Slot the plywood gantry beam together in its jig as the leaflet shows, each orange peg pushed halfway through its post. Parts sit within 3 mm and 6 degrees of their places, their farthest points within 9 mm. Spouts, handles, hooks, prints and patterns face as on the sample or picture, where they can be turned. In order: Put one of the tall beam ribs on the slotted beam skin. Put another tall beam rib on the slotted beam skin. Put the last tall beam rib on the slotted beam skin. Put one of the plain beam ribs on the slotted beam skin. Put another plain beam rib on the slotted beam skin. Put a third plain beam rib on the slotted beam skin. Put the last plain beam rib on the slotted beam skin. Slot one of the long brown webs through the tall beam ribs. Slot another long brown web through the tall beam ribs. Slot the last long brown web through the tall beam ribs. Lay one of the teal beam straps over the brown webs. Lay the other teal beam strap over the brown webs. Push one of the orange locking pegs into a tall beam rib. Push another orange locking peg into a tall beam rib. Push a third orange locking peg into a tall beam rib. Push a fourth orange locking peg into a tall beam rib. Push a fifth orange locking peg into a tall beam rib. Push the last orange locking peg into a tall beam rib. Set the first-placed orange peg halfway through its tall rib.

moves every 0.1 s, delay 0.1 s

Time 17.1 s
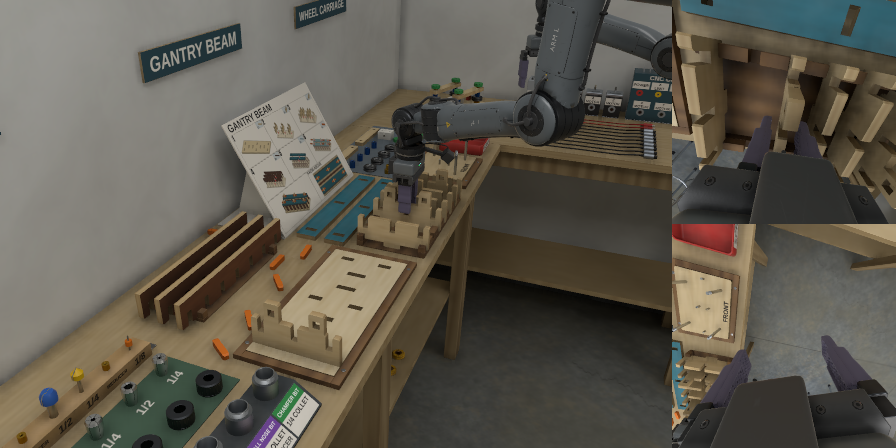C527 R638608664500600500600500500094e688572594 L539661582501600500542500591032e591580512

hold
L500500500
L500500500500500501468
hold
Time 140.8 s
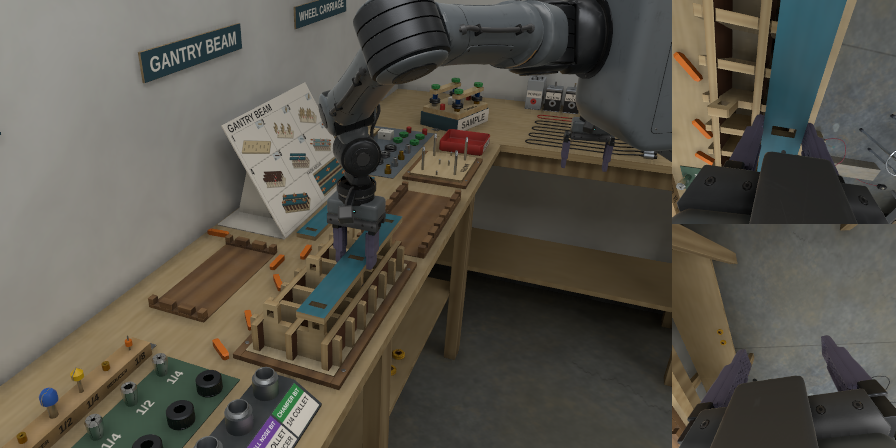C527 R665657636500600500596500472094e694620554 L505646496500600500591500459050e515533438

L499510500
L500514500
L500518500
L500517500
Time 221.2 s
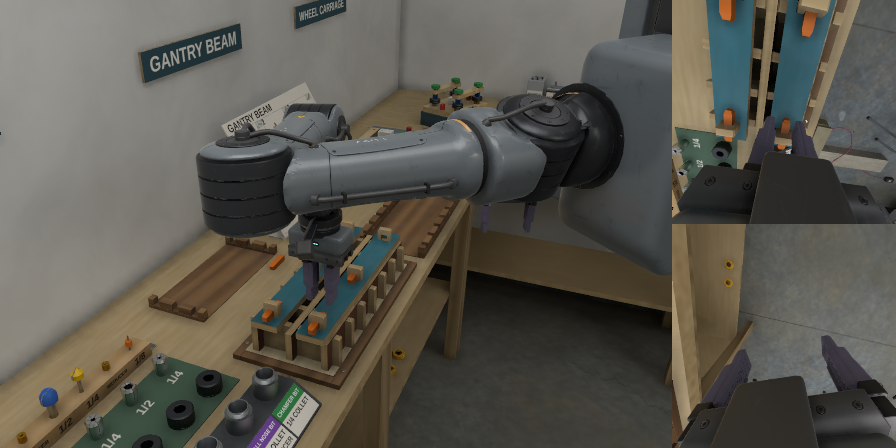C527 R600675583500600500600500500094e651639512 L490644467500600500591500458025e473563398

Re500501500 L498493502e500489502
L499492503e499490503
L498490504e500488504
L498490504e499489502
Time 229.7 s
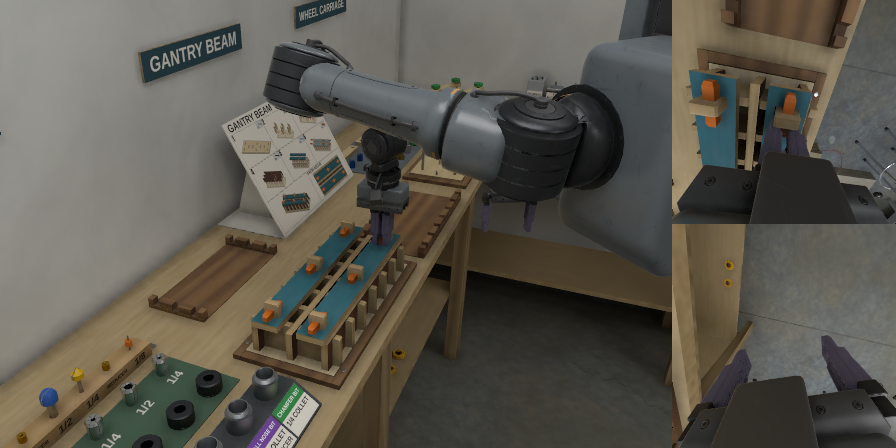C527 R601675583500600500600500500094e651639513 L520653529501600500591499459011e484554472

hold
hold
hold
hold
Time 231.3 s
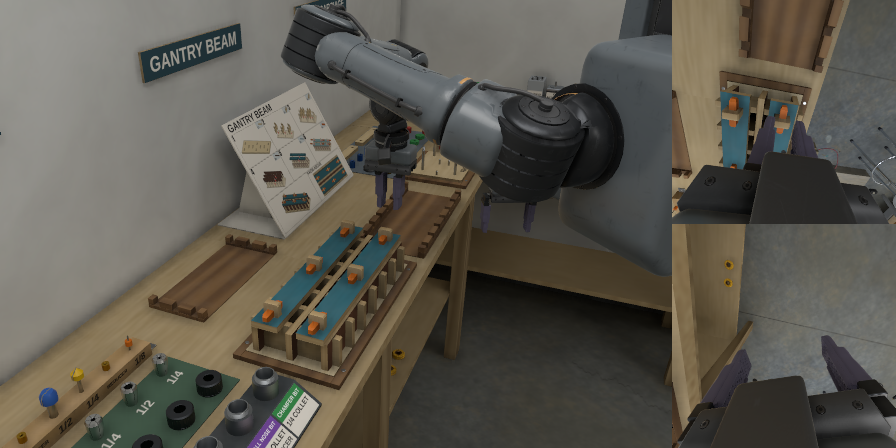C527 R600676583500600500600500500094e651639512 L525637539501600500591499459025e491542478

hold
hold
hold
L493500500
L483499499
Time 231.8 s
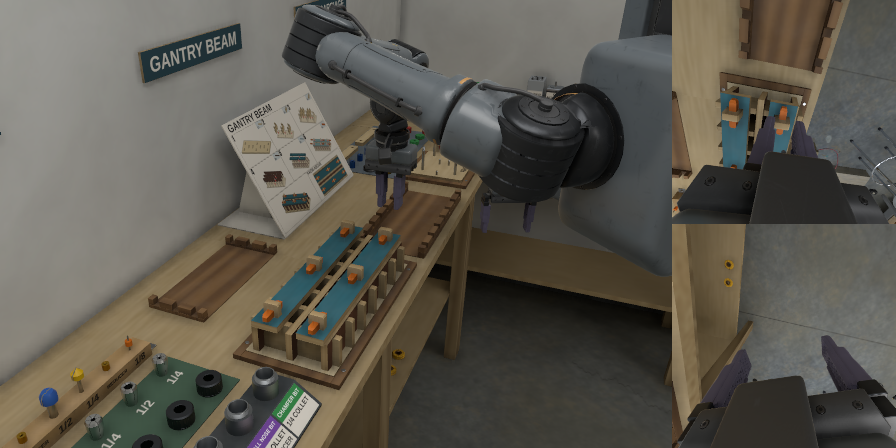C527 R601676583500600500600500500094e651639512 L524637539501600500591499459025e491543478

L468497498
L457497498
L454504497
L459513497e491504489
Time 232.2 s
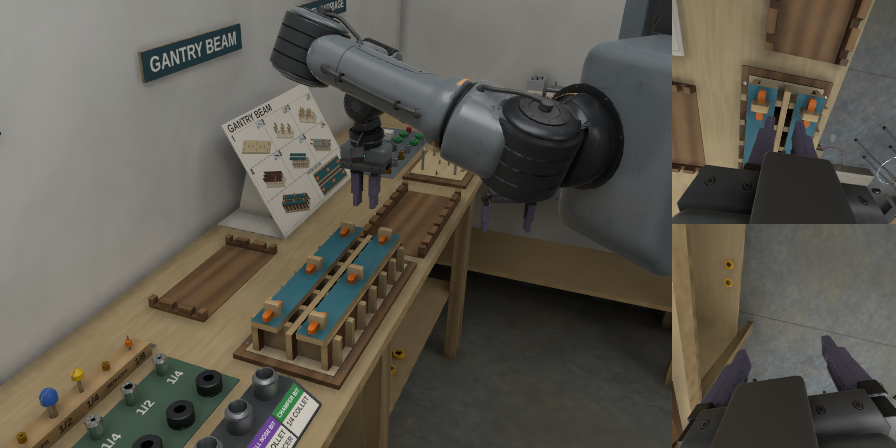C527 R600676583500600500600500500094e651639512 L509636539501600500591499459025e488543474

L476516498500500501500
L491514500
L499510501
L500504500
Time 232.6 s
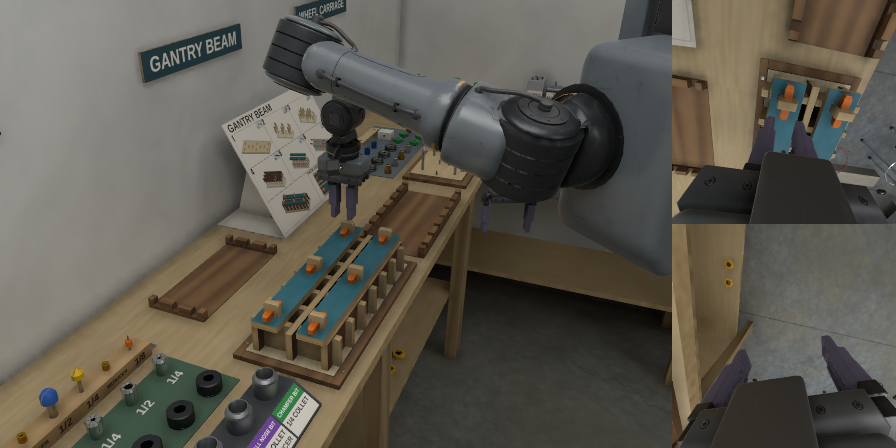C527 R600676583500600500600500500094e651639512 L500643538500600500591500459025e485545471

hold
hold
hold
L501505500
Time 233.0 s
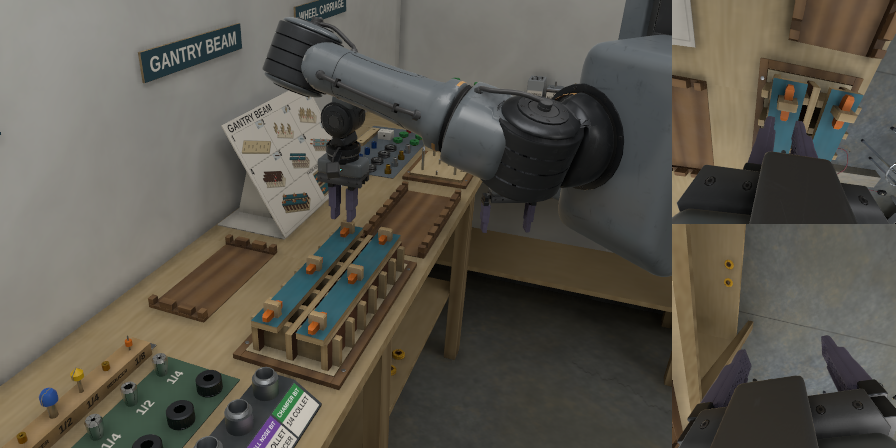C527 R600676583500600500600500500094e651639512 L500643538500600500591500459025e485546471

L501511500
L501517500
L500519500
L500518500500501499500
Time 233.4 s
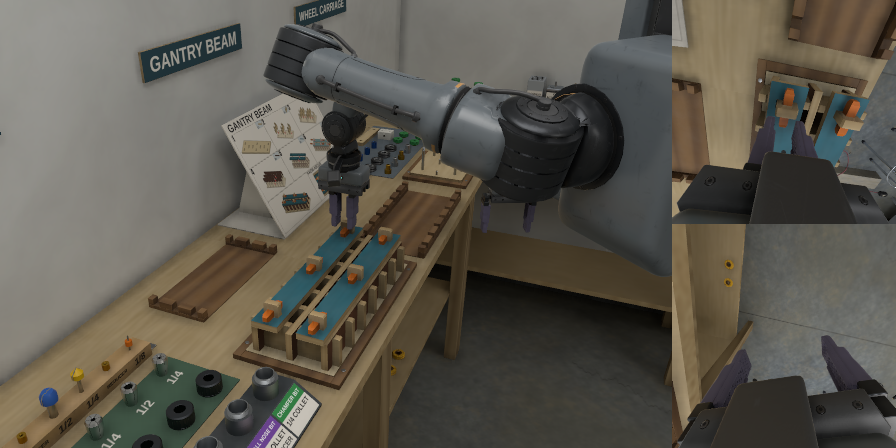C527 R600676583500600500600500500094e651639512 L501648538500600500591500459025e485548472

L500513500
L500507500
hold
L500500500
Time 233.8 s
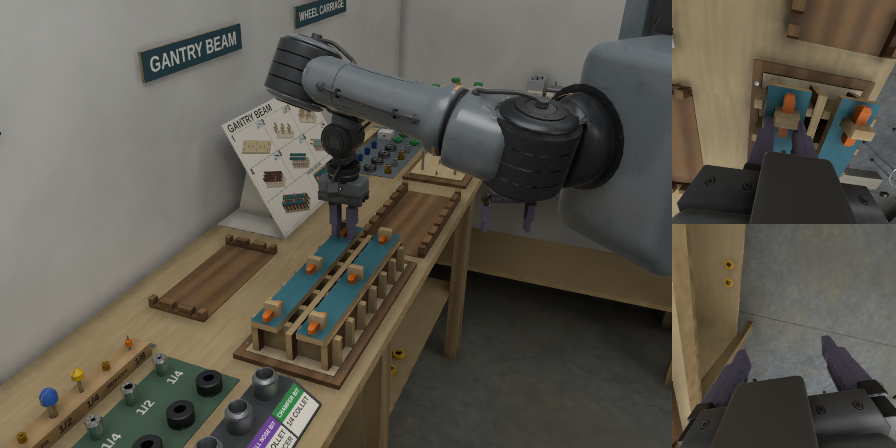C527 R600676583500600500600500500094e651639512 L501653538501600500591499458025e485552473

L500500500501500500475
hold
hold
hold
hold
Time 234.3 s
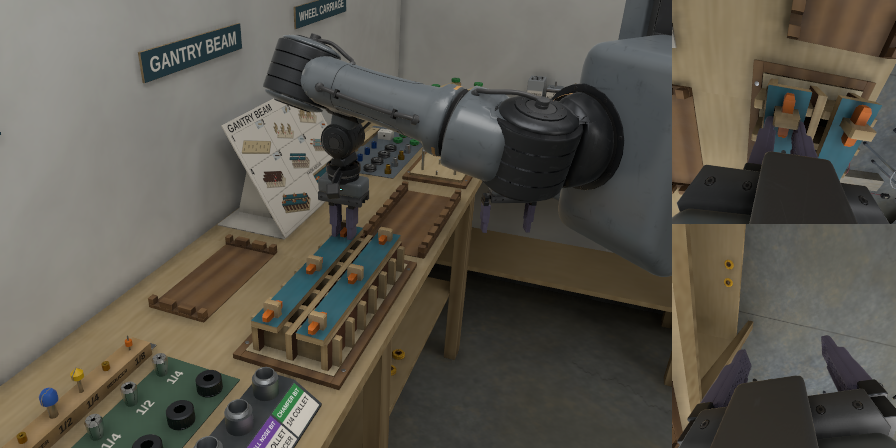C527 R600676583500600500600500500094e651639512 L501653538501600501591500458012e485552473

hold
hold
hold
L502500504
L504499507
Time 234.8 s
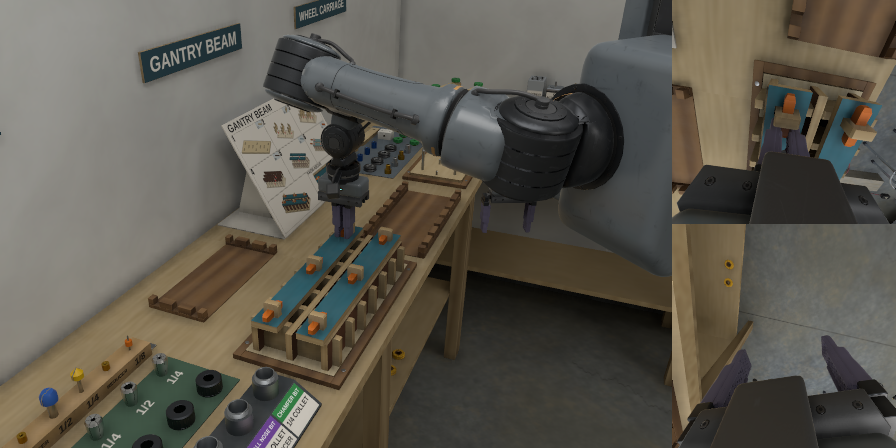C527 R600676583500600500600500500094e651639512 L501653538501600500591500458011e485552473

L505499510500500500500
L506500512
L505499511
hold
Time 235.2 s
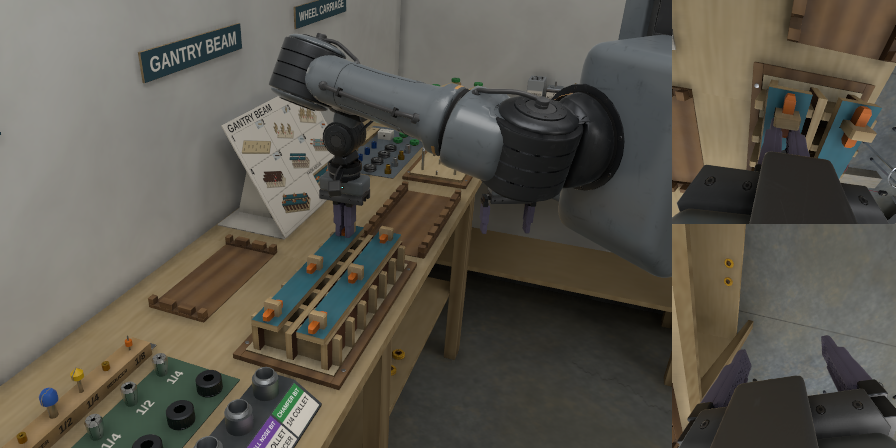C527 R600676582500600500600500500094e651639512 L501653539500600498591499458011e487552475

hold
L503500506
L501500501
L499500497
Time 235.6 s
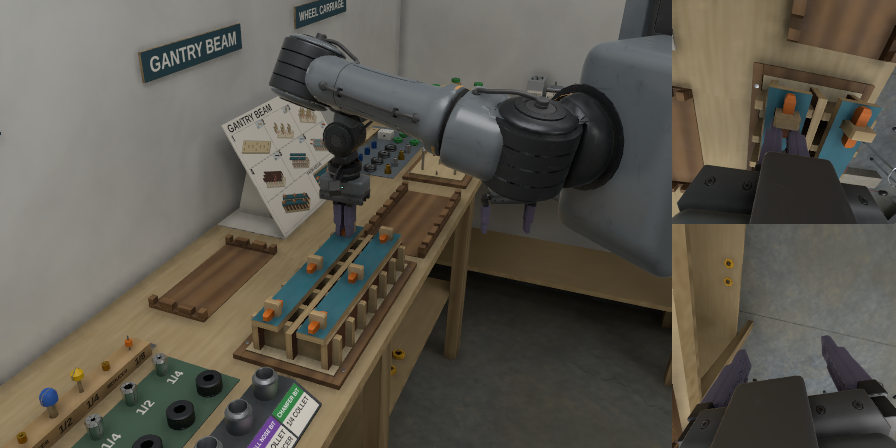C527 R600676583500600500600500500094e651639512 L501653539500600499591499458011e487552475

L497499493
L497499493
L498500495500500500514
hold
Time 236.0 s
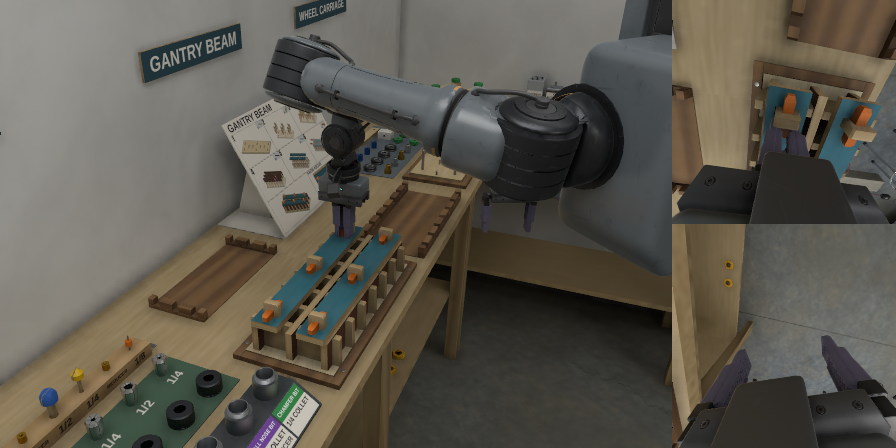C527 R601676583500600500600500500094e651639512 L501653538501600501591500458011e484552473

hold
hold
hold
hold
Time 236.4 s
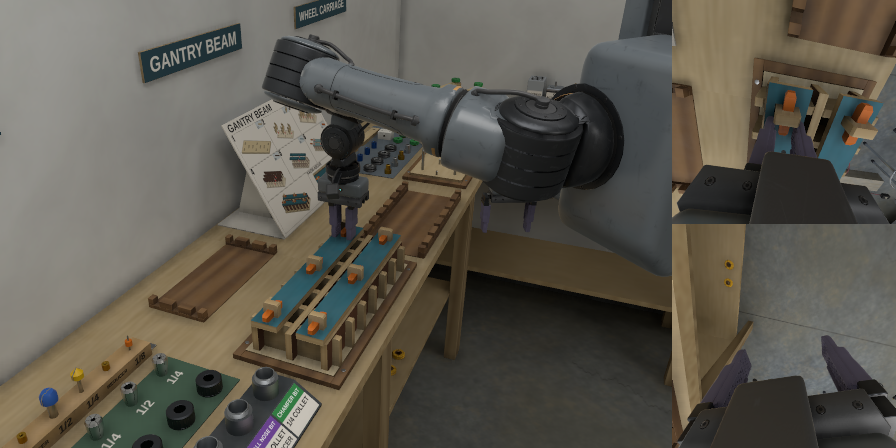C527 R600676583500600500600500500094e651639512 L500653537501600501591500458025e484552472

hold
hold
hold
L500494500
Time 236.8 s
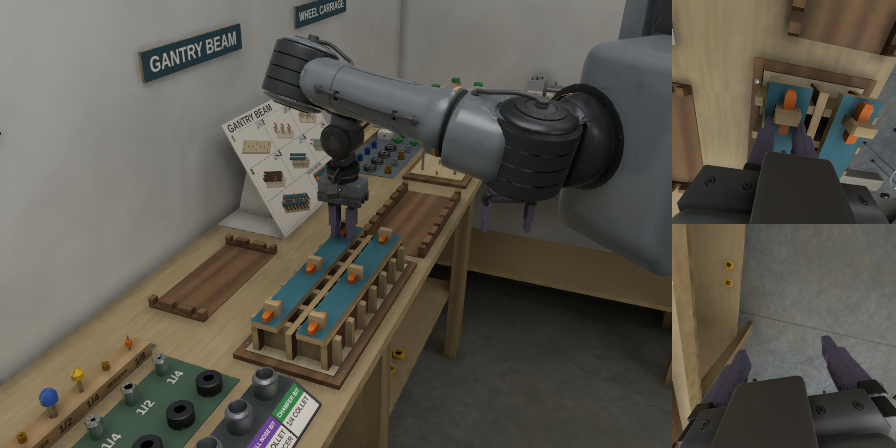C527 R600676583500600500600500500094e651639512 L500653537501600500591500458025e484552472

L500486501e502489500
L501474503
L503467507
L508470518
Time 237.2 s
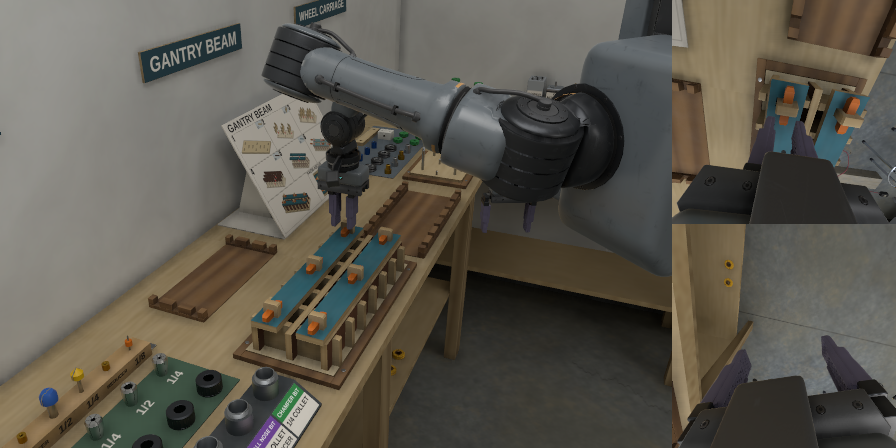C527 R600676583500600500600500500094e651639512 L501643538501600501591500458025e485546471

L512478527
L511489523
L508496515
L503500506
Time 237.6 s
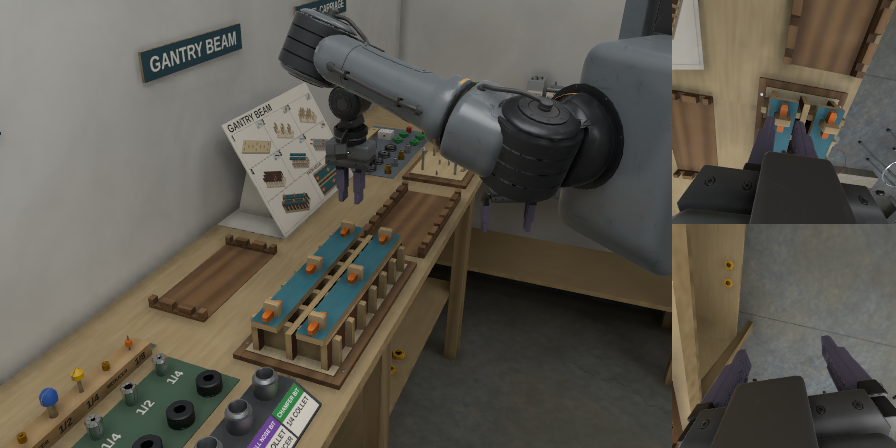C527 R601676583500600500600500500094e651639512 L505637548501600500591500458025e491544479

L501501502
L500501501
hold
hold
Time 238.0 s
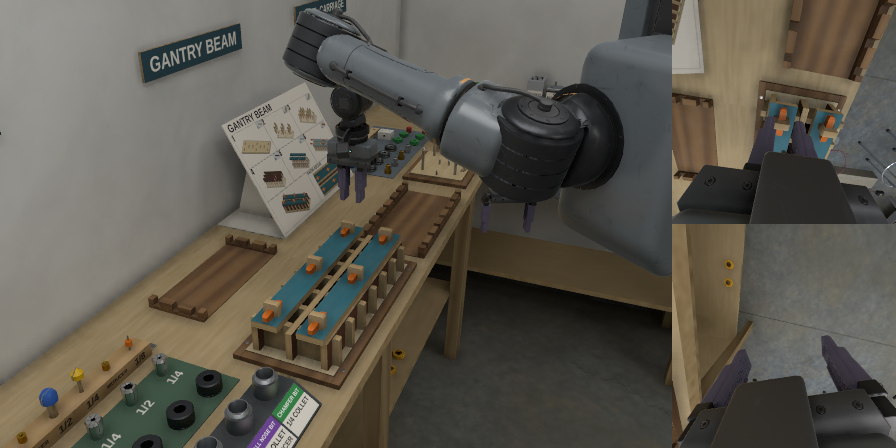C527 R600676583500600500600500500094e651639512 L505637548501600500591500458025e492544479

hold
hold
hold
hold
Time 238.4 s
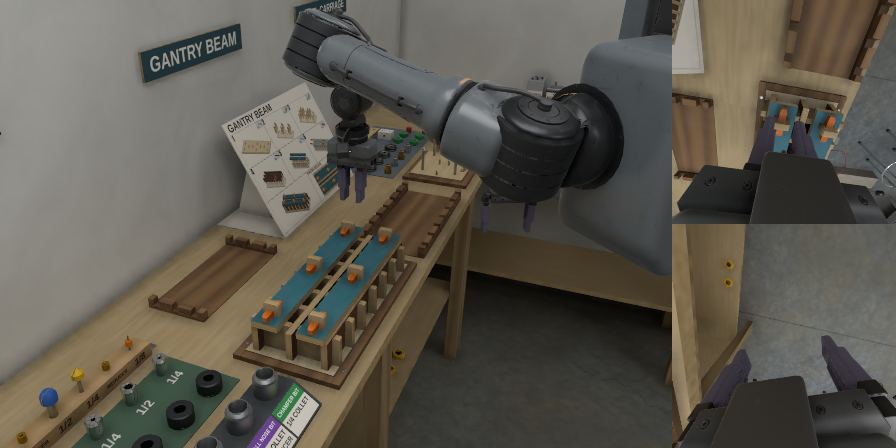C527 R600676583500600500600500500094e651639512 L505637548501600500591500458025e492544479

hold
hold
hold
hold
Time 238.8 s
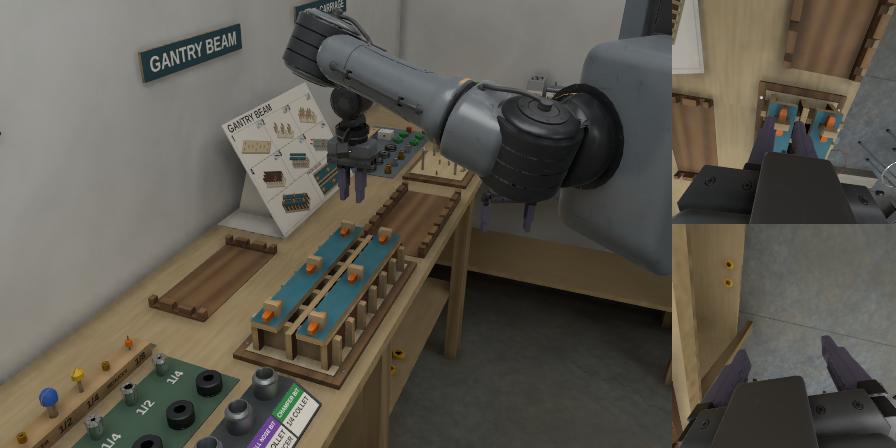C527 R600676583500600500600500500094e651639512 L505637548501600500591500458025e492544479

done
